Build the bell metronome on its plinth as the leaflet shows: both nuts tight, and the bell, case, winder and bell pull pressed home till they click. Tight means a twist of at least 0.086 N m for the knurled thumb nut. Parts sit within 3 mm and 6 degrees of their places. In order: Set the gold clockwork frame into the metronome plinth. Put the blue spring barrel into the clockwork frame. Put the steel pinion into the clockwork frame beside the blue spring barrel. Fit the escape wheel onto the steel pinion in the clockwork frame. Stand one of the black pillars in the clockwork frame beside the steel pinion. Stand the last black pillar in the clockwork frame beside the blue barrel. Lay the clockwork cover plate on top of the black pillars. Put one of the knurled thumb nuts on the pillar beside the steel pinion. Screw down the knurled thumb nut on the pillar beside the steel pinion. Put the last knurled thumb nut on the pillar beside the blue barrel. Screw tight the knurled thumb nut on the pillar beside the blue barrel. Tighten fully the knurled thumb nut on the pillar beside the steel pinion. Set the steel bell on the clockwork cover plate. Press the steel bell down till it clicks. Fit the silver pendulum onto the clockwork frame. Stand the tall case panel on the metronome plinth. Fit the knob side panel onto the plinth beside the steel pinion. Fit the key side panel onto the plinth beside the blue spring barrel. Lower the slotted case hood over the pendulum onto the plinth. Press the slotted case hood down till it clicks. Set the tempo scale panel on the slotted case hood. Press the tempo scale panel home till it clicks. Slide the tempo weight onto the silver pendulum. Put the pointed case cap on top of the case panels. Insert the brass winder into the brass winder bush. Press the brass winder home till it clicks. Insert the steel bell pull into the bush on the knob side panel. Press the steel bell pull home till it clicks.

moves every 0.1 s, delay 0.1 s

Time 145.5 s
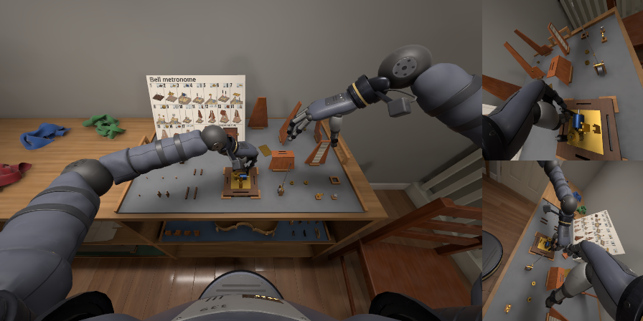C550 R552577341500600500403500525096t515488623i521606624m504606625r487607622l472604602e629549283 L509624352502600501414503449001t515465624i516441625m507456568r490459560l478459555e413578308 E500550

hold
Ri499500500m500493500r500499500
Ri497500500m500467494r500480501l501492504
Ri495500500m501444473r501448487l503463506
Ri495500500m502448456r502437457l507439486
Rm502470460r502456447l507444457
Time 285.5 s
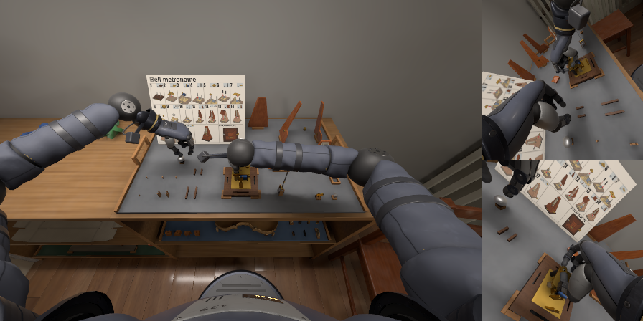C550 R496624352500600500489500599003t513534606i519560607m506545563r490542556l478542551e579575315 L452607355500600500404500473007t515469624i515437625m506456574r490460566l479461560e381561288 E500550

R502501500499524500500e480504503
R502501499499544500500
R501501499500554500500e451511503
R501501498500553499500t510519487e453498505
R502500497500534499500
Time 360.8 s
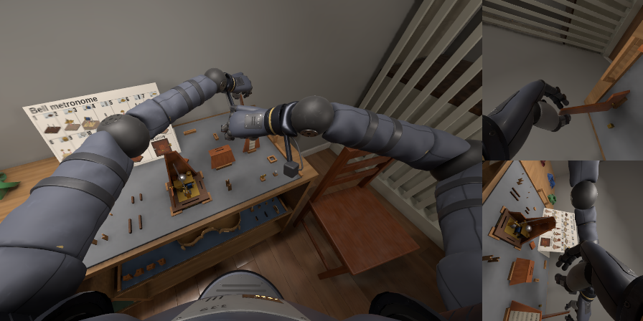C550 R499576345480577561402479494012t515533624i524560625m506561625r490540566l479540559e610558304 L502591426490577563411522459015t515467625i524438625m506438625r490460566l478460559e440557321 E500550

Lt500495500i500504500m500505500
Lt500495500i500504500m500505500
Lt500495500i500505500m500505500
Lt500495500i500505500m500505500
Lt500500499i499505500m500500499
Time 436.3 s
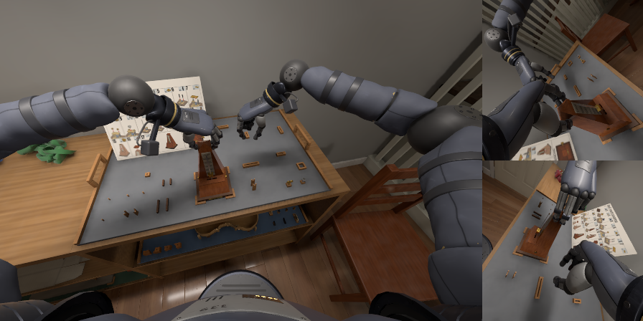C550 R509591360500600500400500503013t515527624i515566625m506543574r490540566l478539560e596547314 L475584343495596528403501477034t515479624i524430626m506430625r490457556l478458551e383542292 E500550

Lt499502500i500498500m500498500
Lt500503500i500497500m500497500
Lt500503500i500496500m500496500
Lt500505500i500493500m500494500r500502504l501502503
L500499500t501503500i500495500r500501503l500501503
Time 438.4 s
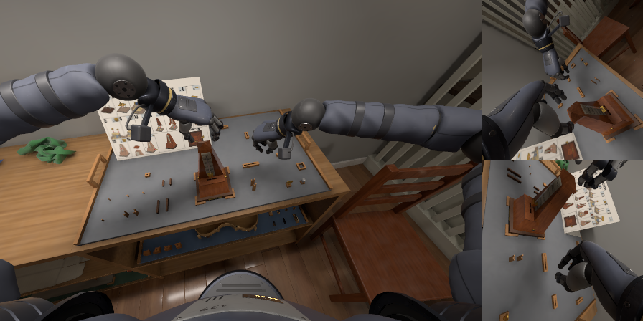C550 R525604353518595525415503552006t515532624i516562625m507543574r490540566l479539560e612544303 L475576343495596527403501478048t515485625i524422626m506422625r490460566l478461560e383539292 E500550

R523521487512525491500i499501500
R523521488510525488500i499500500 L500500500
R523521489509525486500e479512516
R523521489508525486500
R523521490508526486500
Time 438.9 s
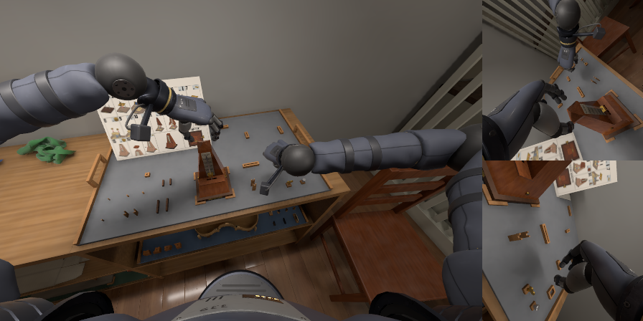C550 R539614346548583527447503585008t515530624i515563625m507543575r490540566l479539560e607551307 L475575343495596527403501478048t515485625i524422626m506422625r490460566l478461560e383538292 E500550

R523522490508525486500
R519524491506520488500
R514524494504515491500
R507516497502508495500
R502506499501503498500
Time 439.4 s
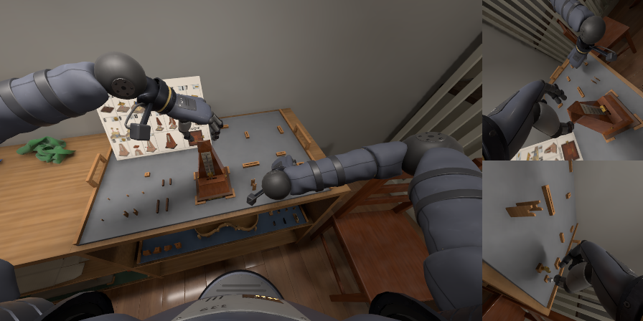C550 R548624342568572516476500597008t515530624i515563625m507543575r490540566l479539560e598560312 L475575343495596527403501478048t515485625i524422626m506422625r490460566l478461560e383538292 E500550

hold
R500500499
hold
R500500500
R500505500e498498501
R501514500
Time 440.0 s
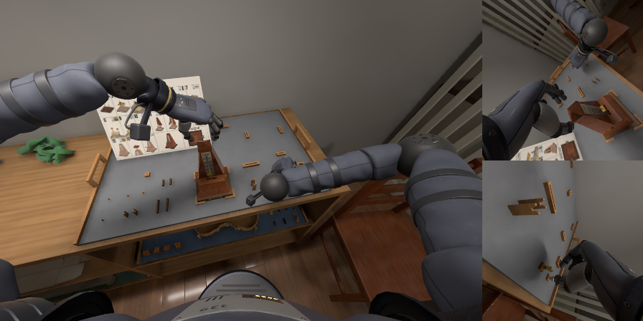C550 R548626342569571516477500597008t515530624i515563625m507543575r490540566l479539560e596562312 L475576343495596527403501478048t515485625i524422626m506422625r490460566l478461560e383539292 E500550

R501521500
R501522500
R500515500500499500500
hold
R500501500
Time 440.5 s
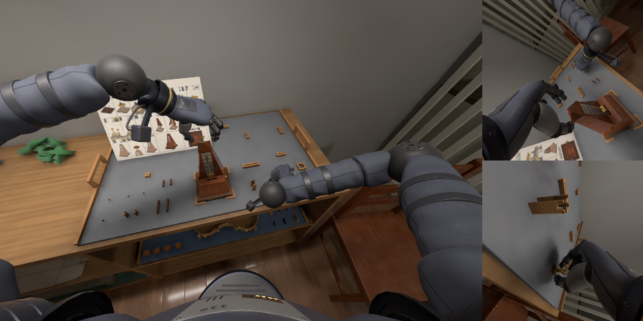C550 R549635342569571516477500597008t515530624i515563625m507543575r490540566l479539560e595566312 L475576343495596527403501478048t515485625i524422626m506422625r490460566l478461560e383539292 E500550

hold
R500500500t500505500i500496500
hold
Rt500505500i500495500
Rt500504500i501495500
Rt500504500i501495500
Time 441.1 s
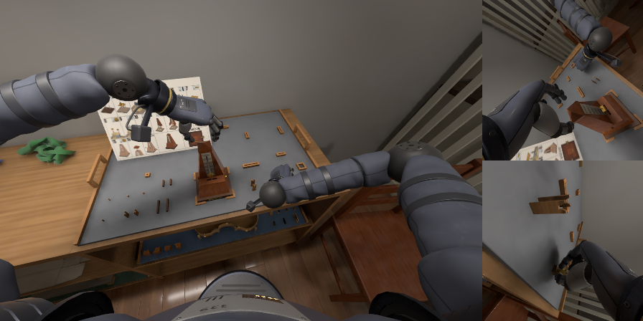C550 R549635342569571517476500597001t515535624i516559625m507543575r490540566l479539560e595567312 L475576343495596527403501478048t515485625i524422626m506422625r490460566l478461560e383539292 E500550

Rt500504500i501495500
hold
Rt501504498i501495498m500500499
Rt501507497i501492497m500500497r500500497l500500497
Rl501500497
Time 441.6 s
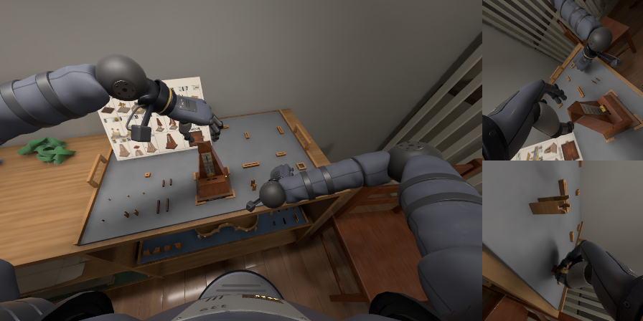C550 R548635342569571517476500597000t515537624i516556626m507543574r490540566l479539560e595567312 L475576343495596527403501478048t515485625i524422626m506422625r490460566l478461560e383539292 E500550

R500498499m500500497r500500497
R500495499t500504499i501495499m500500497r500500497l501500498
R500490500m500500497
R500486500m500500497r500501498l500501498
R500487500
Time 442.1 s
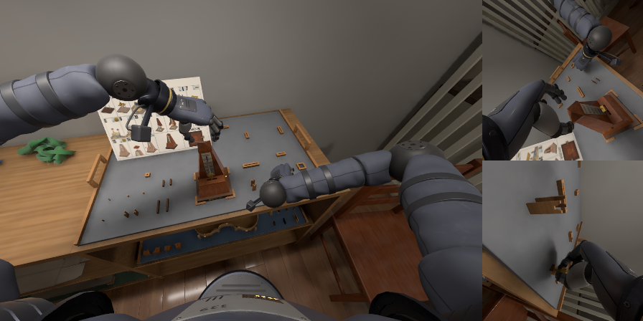C550 R548633342569571517476500597000t515538624i516556626m507543570r490540561l479539556e596566312 L475576343495596527403501478048t515485625i524422626m506422625r490460566l478461560e383539292 E500550

R500493500
hold
hold
R501491500500501505500
R501481500499501511500e521486492
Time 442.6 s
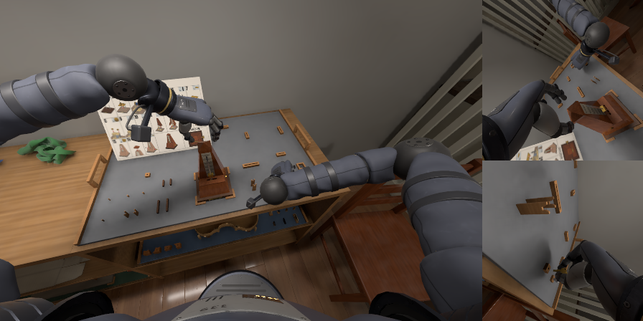C550 R548629342569571517476500597000t515537624i516555626m507543568r490541560l479540555e596564312 L475576343495596527403501478048t515485625i524422626m506422625r490460566l478461560e383539292 E500550

R500471501497501519500e531480485
R497467501496502524500e535481480
R490471502497502526500e530488480
R482480504498502527500e520495484
R475489505498502527500
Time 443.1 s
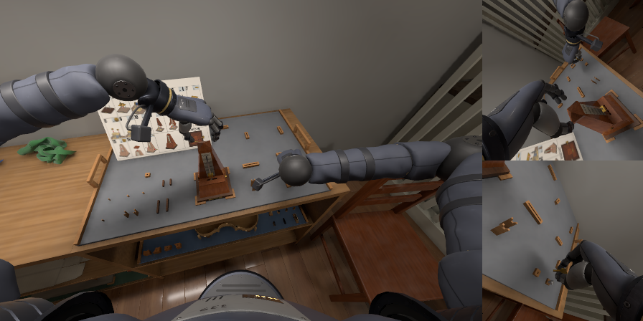C550 R545616342540591511480497598000t515537624i516555626m507543568r490541560l479540555e610556304 L475576343495596527403501478048t515485625i524422626m506422625r490460566l478461560e383539292 E500550

R470495505498501527500t501506499i500494498
R467498505498501527500t501505499i500495498
R465500506498502527500t501506499
R466503506498502527500t501507498i501494498m500501499r500501499
R466505505498502527500t501508498i501493498m500501498l500500499e500519495
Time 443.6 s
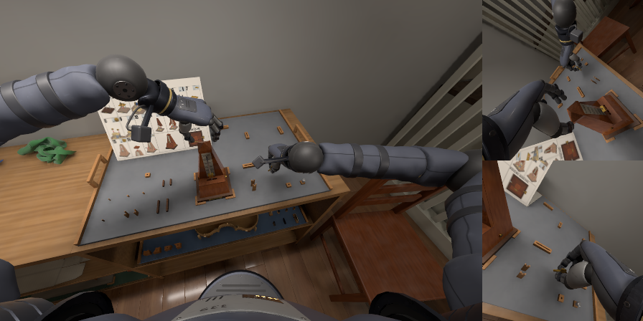C550 R527614345492600506485492599000t515537625i516555626m507543568r490541560l479540555e614561300 L475576343495596527403501478048t515485625i524422626m506422625r490460566l478461560e383539292 E500550

R468509505499502527500t501508497i501492497r500501498l500501498e500523493
R469514505500501527500t501509497i501491497m500500497r499501498e498529491
R471521505500502527500m500500497r499501497l500501498
R472526504500502527500
R473529503500502527500
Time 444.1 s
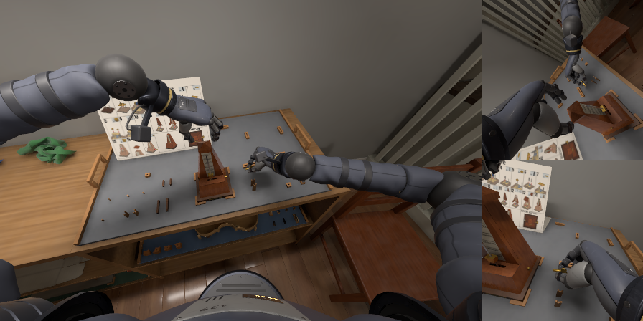C550 R507620348442581505494490599000t515538624i516555626m507544564r490542557l478541552e612580294 L475576343495596527403501478048t515485625i524422626m506422625r490460566l478461560e383539292 E500550

R475528502500502525500
R479520499500501516500
R483510497
R489503498t501507498i501492497l500500499
Rt501505499i501495498m500500501l501500500
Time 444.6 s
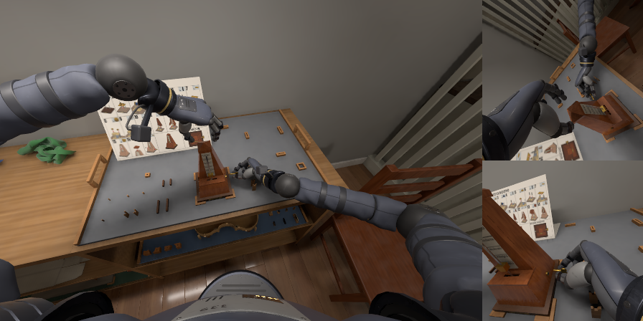C550 R495629348421562505498489599000t515538624i516555626m507545564r490543557l478541552e606595288 L475576343495596527403501478048t515485625i524422626m506422625r490460566l478461560e383539292 E500550

Rt501504499m500500502r500500502l501499501
R501500500501500501500m500500503r500499503l501499502
Rl500499503
R500500500500500500500
Rm500499502r500500501
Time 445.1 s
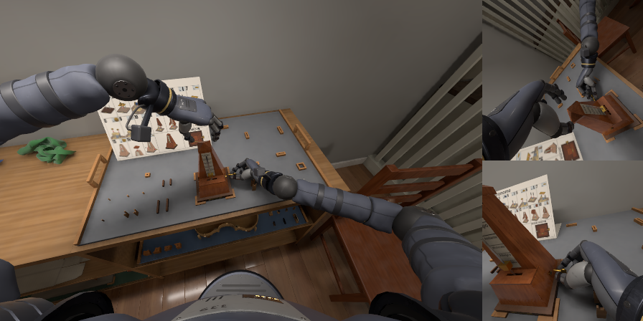C550 R495629348421561506499488599000t515537625i516555625m507544566r490542559l478540554e606596288 L475576343495596527403501478048t515485625i524422626m506422625r490460566l478461560e383539292 E500550

hold
hold
hold
R498500500496491497500
R497500501493483495500e503452536
R500499504495487497500
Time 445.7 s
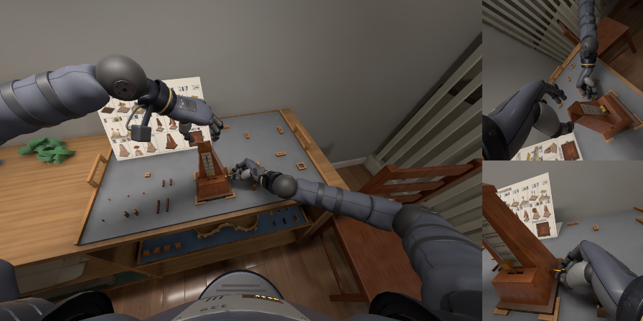C550 R494629347422562501493491599000t515537625i516555625m507543568r490542560l478540555e606593291 L475576343495596527403501478048t515485625i524422626m506422625r490460566l478461560e383539292 E500550

Rt501506498
Ri500496499m500500499
hold
Rt501505499
Ri501494498
